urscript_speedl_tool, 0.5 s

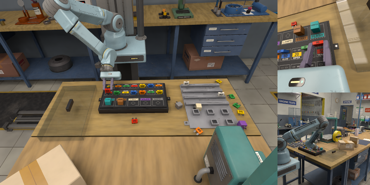R -197 552 670, -3 48 -87, -100 -1 2, 26. Base. Camera 1485, -3 66 75, 100 5 0

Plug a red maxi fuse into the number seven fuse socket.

speedl(in_tool([-0.016, 0.002, 0.009, 0.00, 0.00, 0.00]), a=5)
rq_move(197)
set_base([0.000, 0.000, 0.000])
